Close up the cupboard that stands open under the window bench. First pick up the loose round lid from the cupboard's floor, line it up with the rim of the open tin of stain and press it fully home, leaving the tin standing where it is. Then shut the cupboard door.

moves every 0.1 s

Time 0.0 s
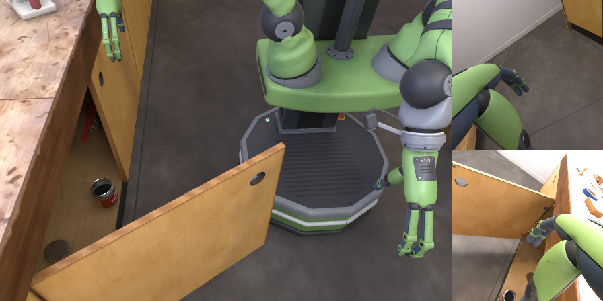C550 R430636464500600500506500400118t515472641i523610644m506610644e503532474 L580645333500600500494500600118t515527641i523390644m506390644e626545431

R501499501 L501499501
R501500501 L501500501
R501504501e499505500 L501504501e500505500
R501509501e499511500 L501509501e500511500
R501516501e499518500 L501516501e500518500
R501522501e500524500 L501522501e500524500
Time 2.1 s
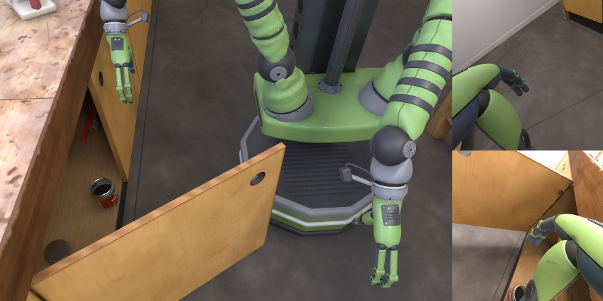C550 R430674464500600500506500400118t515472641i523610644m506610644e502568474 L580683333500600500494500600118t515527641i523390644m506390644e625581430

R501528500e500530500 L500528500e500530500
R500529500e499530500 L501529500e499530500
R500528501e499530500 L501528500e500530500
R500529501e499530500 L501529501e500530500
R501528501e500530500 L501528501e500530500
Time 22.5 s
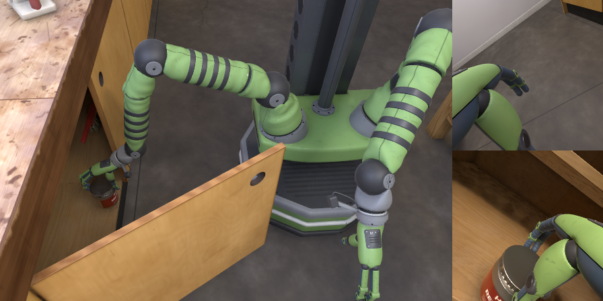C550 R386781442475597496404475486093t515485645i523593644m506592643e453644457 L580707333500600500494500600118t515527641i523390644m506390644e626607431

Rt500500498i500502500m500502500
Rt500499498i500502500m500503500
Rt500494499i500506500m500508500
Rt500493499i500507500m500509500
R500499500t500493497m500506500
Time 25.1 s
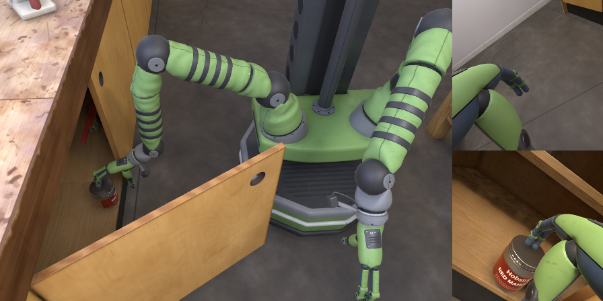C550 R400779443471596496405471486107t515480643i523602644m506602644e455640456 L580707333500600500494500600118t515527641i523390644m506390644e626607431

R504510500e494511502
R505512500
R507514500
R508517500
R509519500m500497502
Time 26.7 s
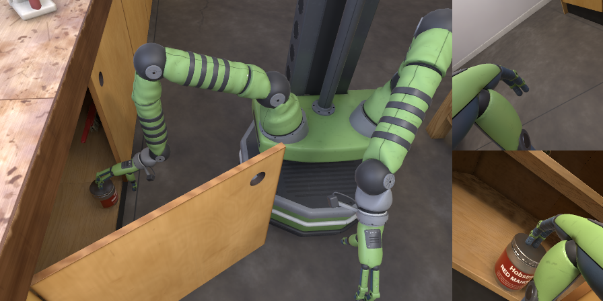C550 R400782442464593495408463487108t515480643i523601644m506605644e452647456 L580707333500600500494500600118t515527641i523390644m506390644e626607431

R497493500i500487501m501480503
R497488500
R499482499i500495500
R505475492500500494500i500502500m500487499
R510467482500501496500i500509499m500495498
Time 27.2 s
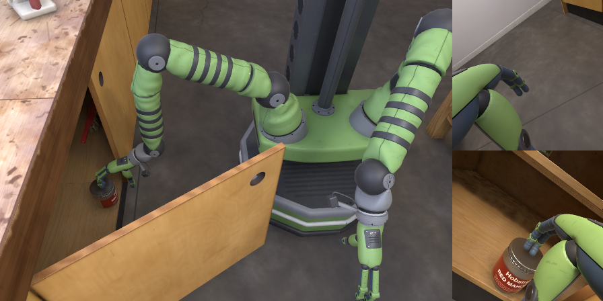C550 R400777442469595496406469486095t515480643i523591644m507587646e456639457 L580707333500600500494500600118t515527641i523390644m506390644e626607431

R517456471500502496500i500510499m500510498
R523449463500503497500m500515499
R528442460t500501500i500503500
R532440459500502498500m499507499
R535438461500502498500
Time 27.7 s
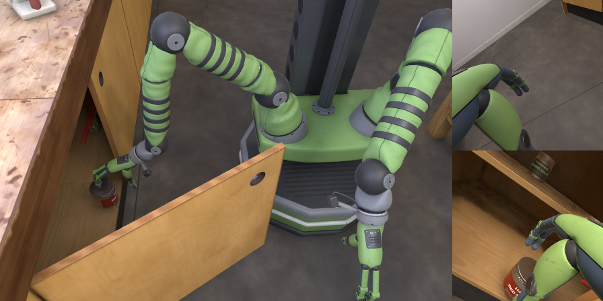C550 R409757428473596497404473489106t515480644i523601644m506601644e469622453 L580707333500600500494500600118t515527641i523390644m506390644e626607431

R537438462500502498500
R539437465t500500499
R539437466500501498500
R540437467
R540437467
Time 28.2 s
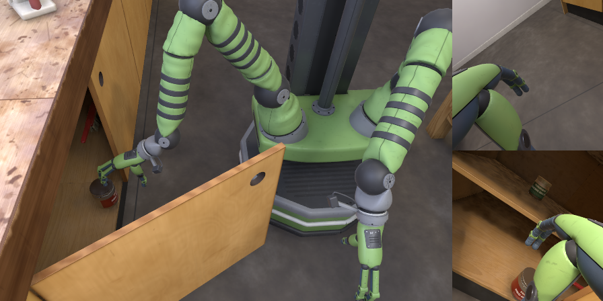C550 R423733414475597497404475491106t515480643i523601644m506602644e488604456 L580707333500600500494500600118t515527641i523390644m506390644e626607431

R541437467500501499500
R541437468
R541437468500501498500
R541437468
R541437468
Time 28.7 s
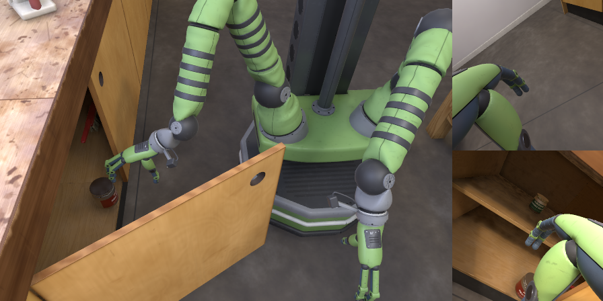C550 R437712403475597497403475492107t515480643i523601644m506602644e504594466 L580707333500600500494500600118t515527641i523390644m506390644e626607431

R541438468
R541437468500501499500
R541437468e518493515
R541437468500501498500e515495511
R541437468
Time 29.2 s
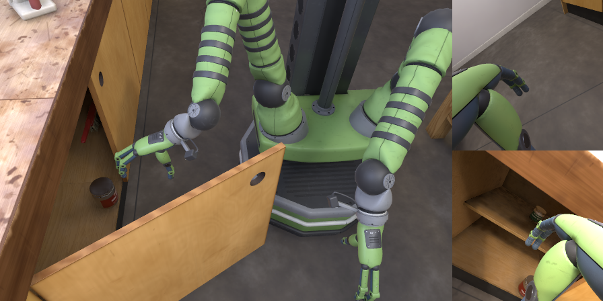C550 R453686389477597498403477493107t515480643i523601644m506602644e512591474 L580707333500600500494500600118t515527641i523390644m506390644e626607431

R541437468
R541437468
R542438467501501499500
R542440466
R543446462
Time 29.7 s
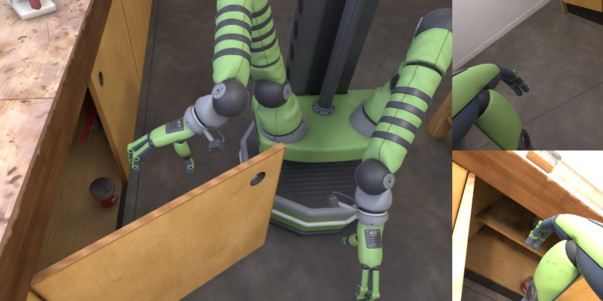C550 R467665377478597498403478493107t515480643i523601644m506602644e513591474 L580707333500600500494500600118t515527641i523390644m506390644e626607431

R543454458500501500500
R544465453499501501500
R544476449499501502500
R544487445500502503500
R543497443500502504500
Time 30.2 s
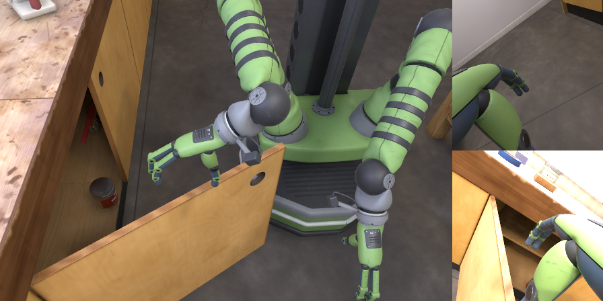C550 R484652357476597499403476495107t515480643i523601644m506602644e508594458 L580707333500600500494500600118t515527641i523390644m506390644e626607431

R539511446500502505500
R534523453499501506500
R524537468499501507500
R514547482499501507500
R505554494499501507500e494515475
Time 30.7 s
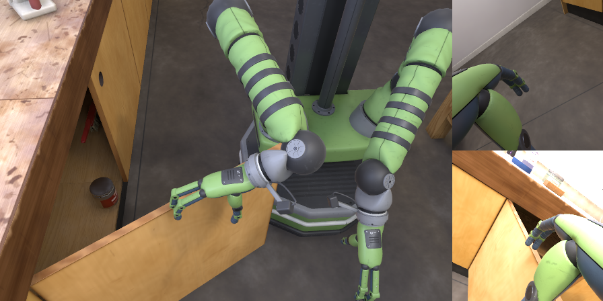C550 R493663342469595499405469497107t515480643i523601644m506602644e505602435 L580707333500600500494500600118t515527641i523390644m506390644e626607431

R501556501499500506500
R500551503500500506500
R499542503
R500527502500500503500
R500514502
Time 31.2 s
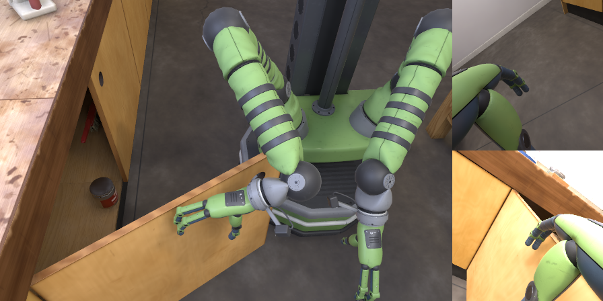C550 R493680343463593499407463497107t515480643i523601644m506602644e503606429 L580707333500600500494500600118t515527641i523390644m506390644e626607431

hold
hold
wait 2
R496499504
R492499508
R488499513
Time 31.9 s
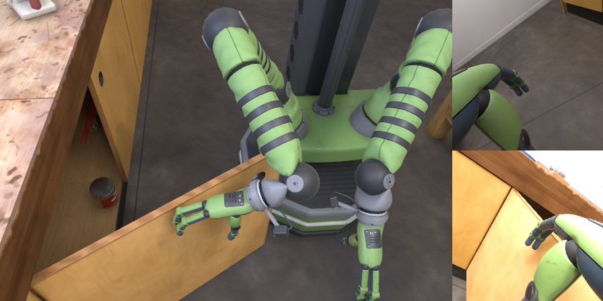C550 R492681343462593499407462497107t515480643i523601644m506602644e503606429 L580707333500600500494500600118t515527641i523390644m506390644e626607431

R488499516
R486499521500499500500
R484498526500497500500
R480499531500497500500
R477499534
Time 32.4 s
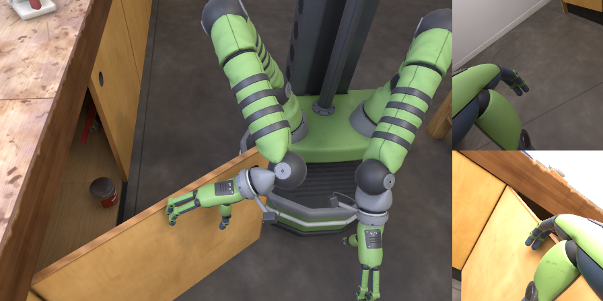C550 R487681351462593498408462495106t515480643i523601644m507601644e503602438 L580707333500600500494500600118t515527641i523390644m506390644e626607431

R474499535
R471499536
R468500536500500503500m499501500
R465502536499501506500
R462504535499501509500
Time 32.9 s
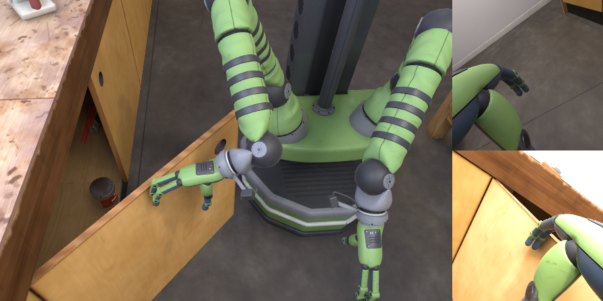C550 R477681363461592497408461494106t515480643i523601644m506601644e504597452 L580707333500600500494500600118t515527641i523390644m506390644e626607431

R461505533499501511500
R459505530499500512500
R458506528499500512500
R456506525499500512500
R454506524499500512500
